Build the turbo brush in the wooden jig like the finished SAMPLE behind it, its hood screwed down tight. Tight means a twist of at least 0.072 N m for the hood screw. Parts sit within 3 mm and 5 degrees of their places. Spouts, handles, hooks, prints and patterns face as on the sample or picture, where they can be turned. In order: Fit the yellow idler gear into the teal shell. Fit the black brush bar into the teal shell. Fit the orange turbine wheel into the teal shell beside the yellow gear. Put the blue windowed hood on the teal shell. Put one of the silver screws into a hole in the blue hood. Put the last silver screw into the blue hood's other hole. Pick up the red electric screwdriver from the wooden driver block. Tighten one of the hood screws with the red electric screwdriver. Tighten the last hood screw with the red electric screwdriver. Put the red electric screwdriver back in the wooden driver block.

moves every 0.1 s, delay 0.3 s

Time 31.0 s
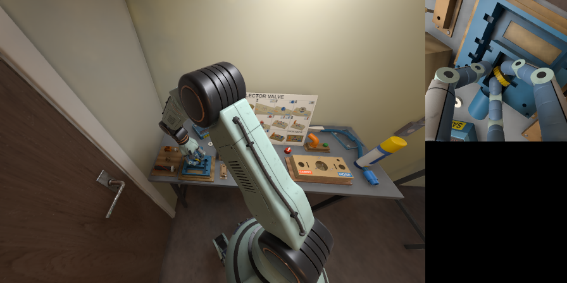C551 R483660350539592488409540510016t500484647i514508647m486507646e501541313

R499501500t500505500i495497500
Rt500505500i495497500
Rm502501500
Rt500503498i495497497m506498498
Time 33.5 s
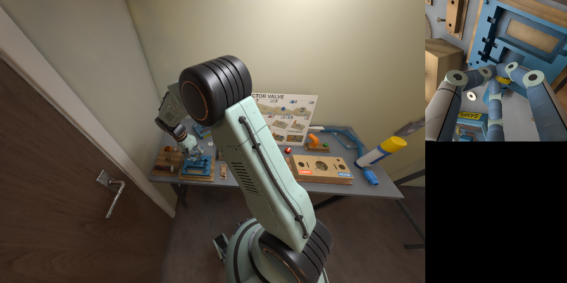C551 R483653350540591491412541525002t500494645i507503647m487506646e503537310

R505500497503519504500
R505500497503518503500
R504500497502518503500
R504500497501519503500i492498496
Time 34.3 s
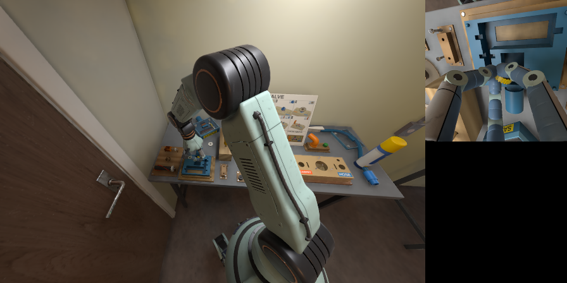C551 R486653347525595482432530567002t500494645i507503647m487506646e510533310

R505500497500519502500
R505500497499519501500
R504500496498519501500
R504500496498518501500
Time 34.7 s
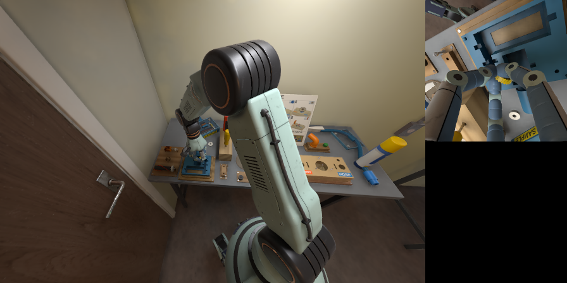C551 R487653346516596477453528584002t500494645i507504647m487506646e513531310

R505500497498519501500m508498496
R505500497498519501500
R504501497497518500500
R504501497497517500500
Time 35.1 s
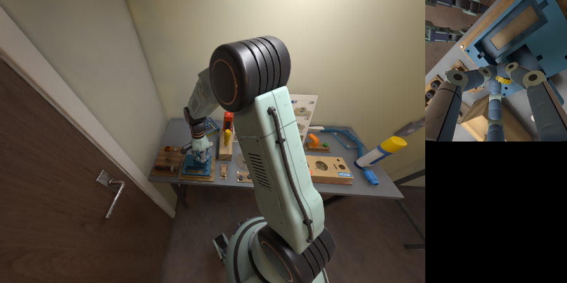C551 R489653344507596472478529593002t500494645i507504647m487506646e516530311

R504500497497516500500
R503500498497512500500
R502500499498507500500
R501501499499504500500
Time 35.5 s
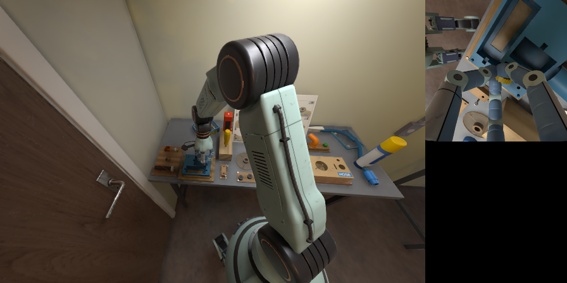C551 R491653343498595468504532595002t500494645i507504647m487506646e519529312

hold
hold
hold
R498502500
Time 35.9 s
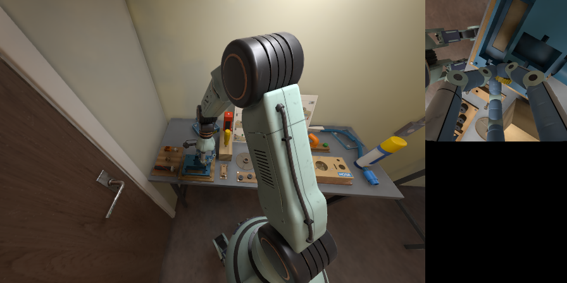C551 R491653342493594465516535592002t500494645i507504647m487506646e521529312

R497504500500499501500
R498505500
R499504500500500501500
R500504500
R500504500
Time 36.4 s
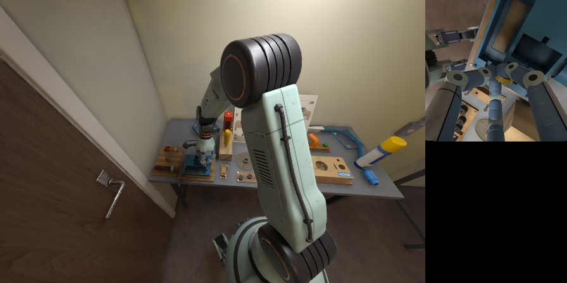C551 R491654342493594465515535592002t500494645i507504647m487506646e520530313

R500504500
R500504500
Ri492498496
hold
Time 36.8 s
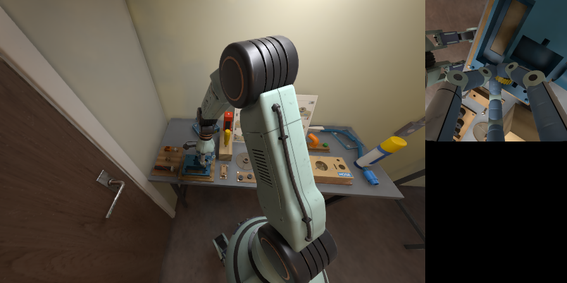C551 R491656342492593465515536592002t500494645i507504647m487506646e520530314

hold
R500501500
R500503500
R500504500
R500503500
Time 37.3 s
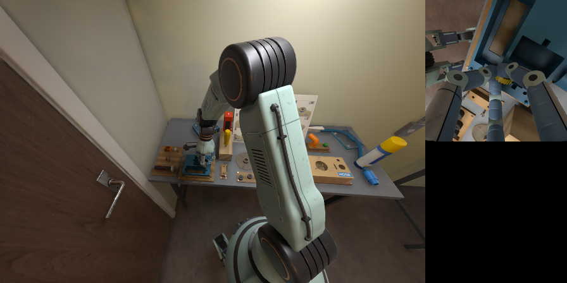C551 R491657342492593465515536592002t500495645i507504647m487506646e520531314

hold
hold
hold
Rt500502499i496499498m504499498
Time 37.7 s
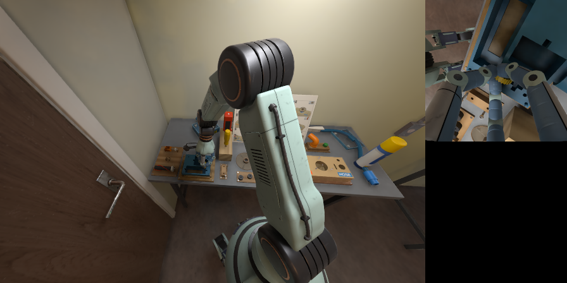C551 R491659342492593465515536592002t500495645i507504647m487506646e519532315

Rt500501500i499500500m501500500
Rt500498500i502501500m498501500
Rt500495500i504502500m497502500
Rt500486500i511507499m491506500
Rt500485501i513508499m488508500
Ri509506500m489508501
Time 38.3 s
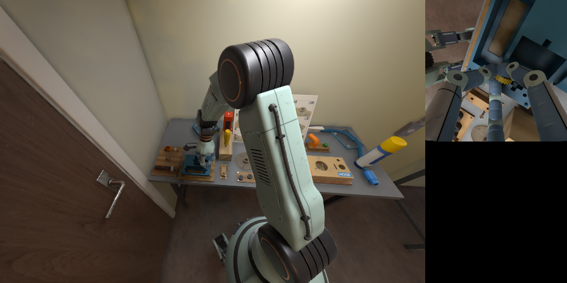C551 R491659342492593465515536592005t500493645i508504647m486507646e519532315

Ri505503501m491507501
Ri503501501m492506501
Rt500499500i502501501m492506502
Ri502501501
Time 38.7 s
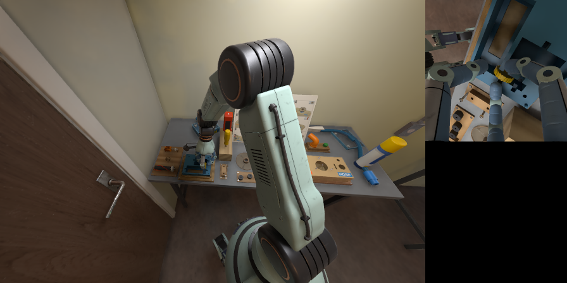C551 R491658342492593465515535592029t500478646i519511646m478512645e520532315

R500500500
Rm494505503
R500499500
Ri499500500
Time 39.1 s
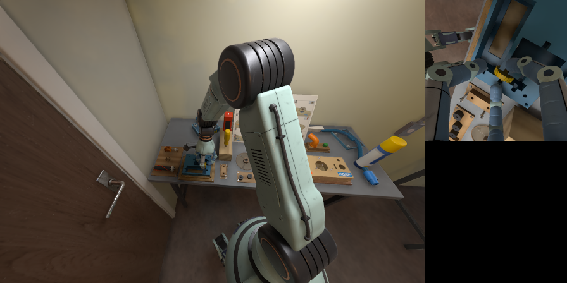C551 R491658342492594465515535592034t500477646i520511647m475514645e519532315

Rm497503502
hold
Rm498502502
Rm499502501
R500497500m499502501
R500489500m499502501
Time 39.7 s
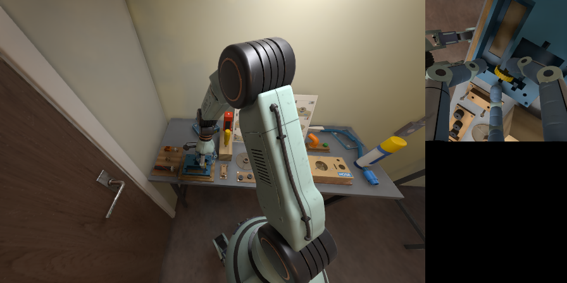C551 R491658342492594465515535592036t500477646i520512647m473516647e520531314

R493484499502500500500t500490501i509505500m494504500
R481485499505499500500m498500499
R468490499508498499500t500492500m500499498
R455495500511497498500m502498499
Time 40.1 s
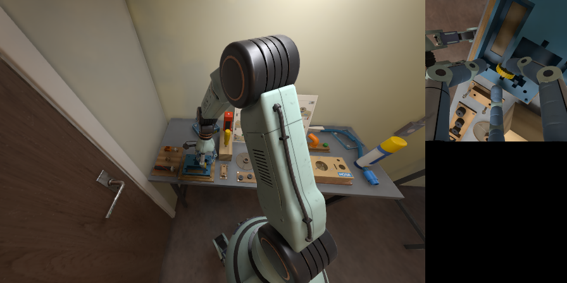C551 R490654342492594466515535592037t500477646i520512647m472517648e520530313

R448499499513496498500
R445500498513496498500
R448501498513497499500
R452501499512497499500
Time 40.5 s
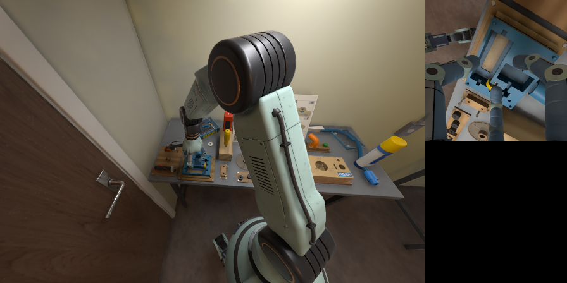C551 R475651342496598479512522597050t500467647i529517647m471517647e516527307

R464505499509497499500
R480510499505498500500
R493511500
R499506501501500500500
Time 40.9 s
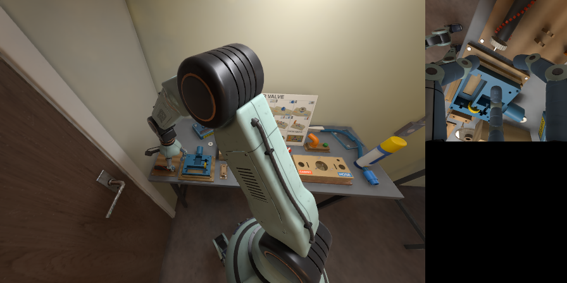C551 R453651342500600497508503600050t500467646i529517647m471517647e505530303

hold
hold
R500506499
R499512500
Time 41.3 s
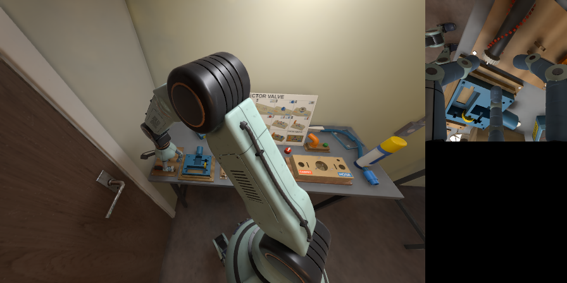C551 R450655342500600500507500600050t500467646i529517647m471517647e500533302

R498513500
R499511500
R500510500
R500508500
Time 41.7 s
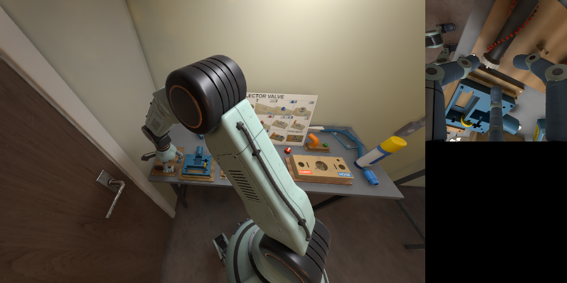C551 R449658342500600500507500600050t500467646i529517647m471517647e499534303

R500505500
hold
hold
Rt500505500i495497500m504497500
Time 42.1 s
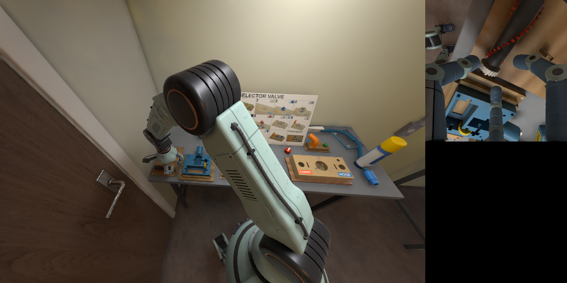C551 R449662342500600500507500600050t500467646i529517647m471517647e497537305

hold
Rt500505500i495497500m504497500
Rt500505500i495497500m505497500
Rt500505500i495497500m505498500
Rt500500501i495497500m505498500
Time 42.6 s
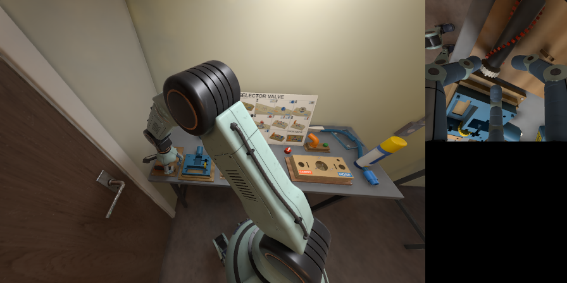C551 R449662342500600500507500600043t500471646i526515647m474515647e497537305

Rt500499500i495497500m505497500
Ri495497500m505497500
Ri495497500m505497500
Ri495497500m505497500
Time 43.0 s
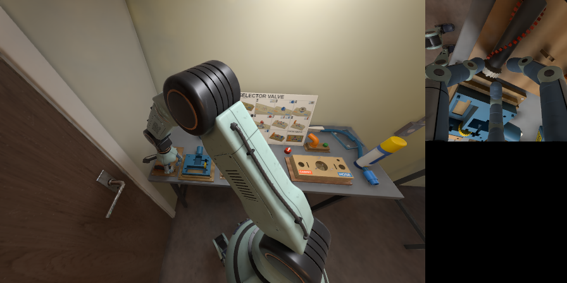C551 R449662342500600500507500600033t500474647i520512647m479512647e497537305

Ri494497500m505497500
Ri494497500m505497500
Ri494496499m505497500
Ri493495499m505497500
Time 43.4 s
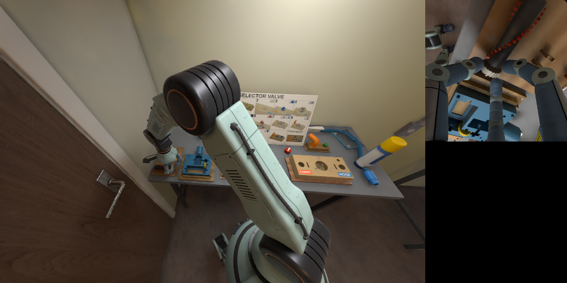C551 R449662342500600500507500600026t500473647i515509647m484509647e497537305

Rm501500499
Ri493495499m500500499
Rt500506498i494495496m507496496
Rt500511496i489493492m513492493
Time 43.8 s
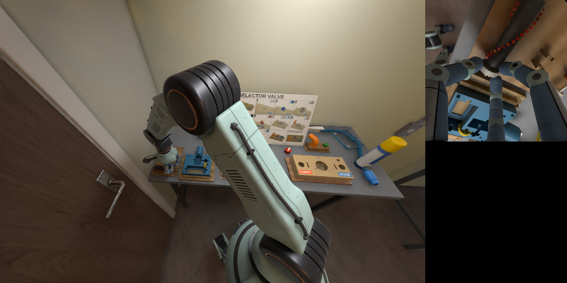C551 R449662342500600500507500600019t500472647i510507648m489507648e497537305

Rt500514495i486490489m517490491
Rt500510497i490492493m512493494
Rm510493494
Rt500510496i490492493m511492494
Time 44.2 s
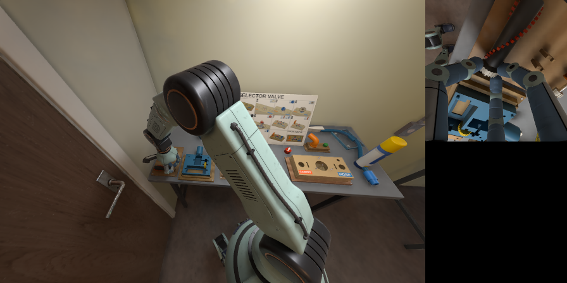C551 R449662342500600500507500600016t500473647i507506648m490506647e497537305

Rt500512496i489491492m512491493
Rt500514495i487489490m514490491
R500497499t500510497i491492494m510492494
R500494499t500511496i490491492m511491493
R500493500t500510496i491491493
R500493500i492491493m510492494
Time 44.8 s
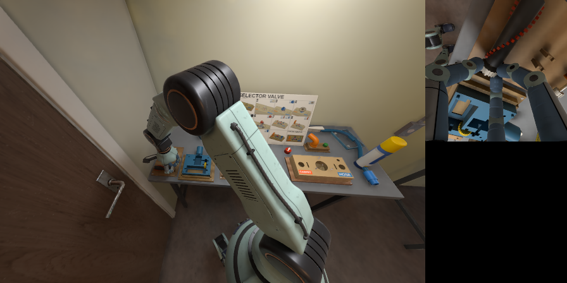C551 R449662342500600500507500600015t500473647i507506647m491506647e497537305

Ri492492494
Rm509493495
hold
hold
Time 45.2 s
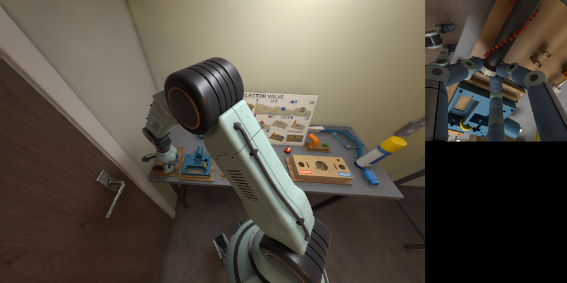C551 R449659342500600500507500600015t500472647i507505647m491505646e498536304

R500496500
R500493500
R500493500m508492495
R500494500
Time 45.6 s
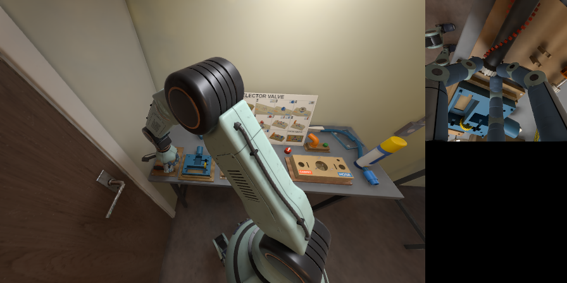C551 R449659342500600500507500600015t500473647i507505647m491505647e498535304

hold
hold
hold
R500491500
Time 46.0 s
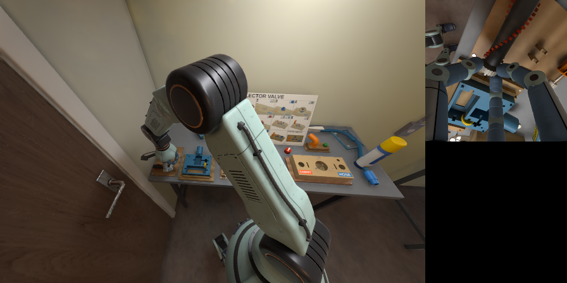C551 R449656342500600500507500600015t500472647i507505647m491505647e499534303

R503483500
R514483499500501501500
R527488498t500512496i493492495m507492495
R541493497500501502500
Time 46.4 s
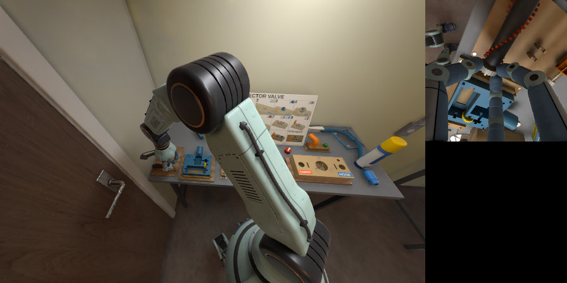C551 R449654342500600500507500600015t500472647i507505647m491505647e500533302

R550498496500501503500
R555500495500501503500
R555500495500501502500t500513495i492492494m508491494
R552500496500501502500t500514494i490490493m509490493
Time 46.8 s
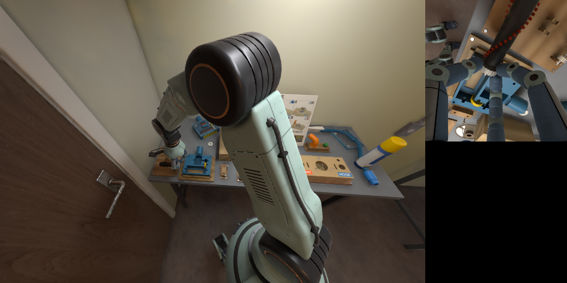C551 R463650341497600500508500600015t500472647i508505647m491505647e509526299

R546502497t500515494i489490492m510489492
R530508498500500500500t500516494i488489491m511489492
R513512499500500500500t500515494
R503510500t500513495i491491493m508491494
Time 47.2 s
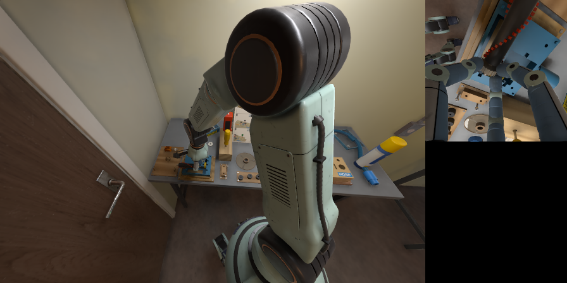C551 R486650339493600501509500600015t500473647i508505647m491505646e521519296

R500504500t500511496i493492495m506492496
hold
Rt500512495
Rt500513495
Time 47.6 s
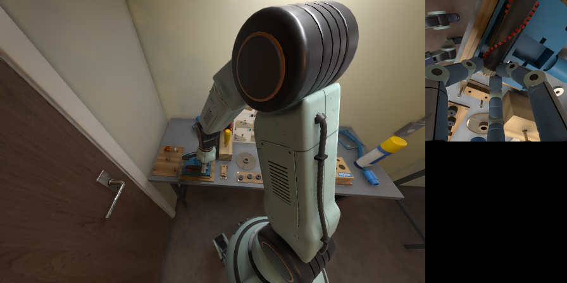C551 R492654339492600501509500600015t500472647i508504647m491504646e524519297

hold
R500501500
R500505501
R500509501500501500500
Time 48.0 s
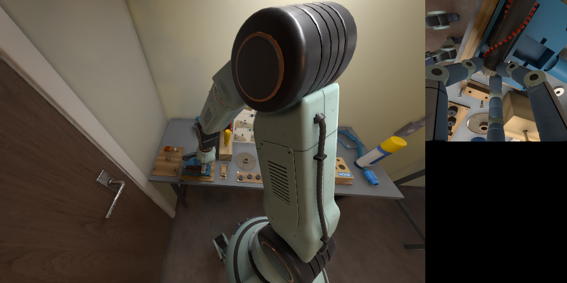C551 R492654338493600501509500600015t500473647i508505647m491504647e524519297

R500509501
R500507501
R500506500
R500505500
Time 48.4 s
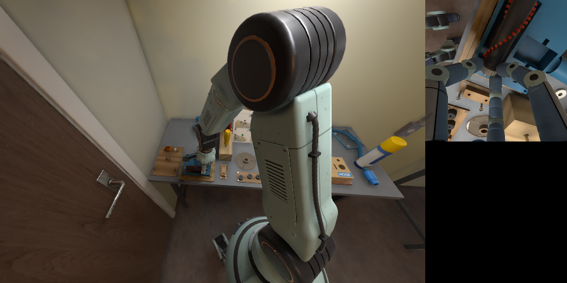C551 R492656339493600501510500599015t500473647i508505647m491504647e523520299

hold
Rt500513495i493491494m507492495
Ri493492495m506492495
hold
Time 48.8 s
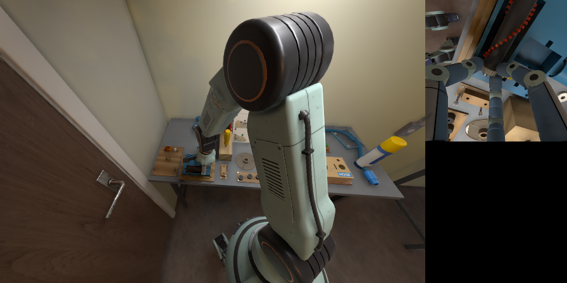C551 R492659339493600501510500599015t500473647i508505647m491504647e521521301

Rt500510497i495494496m504494497
Rt500503499i498498499m502498499
Rt500499500i501501500m499501500
Rt500497500i503502500m497501500
Rt500495500i505503500m496502500
Rt500490499i517510499m483510499
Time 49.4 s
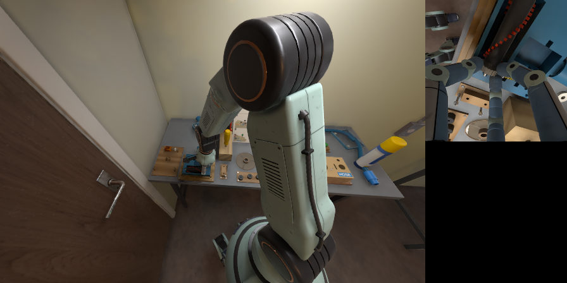C551 R492659339493600501510500599016t500472647i508505647m491505647e521521301

Rt500493500i515509500m485509500
Rt500499500i511506500m489507500
Rt500506500
Rt500508500
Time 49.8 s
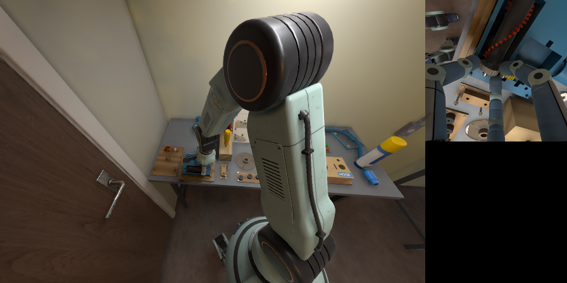C551 R492659339493600501510500599028t500466647i514508647m485508647e521522301

R500499500
hold
hold
hold
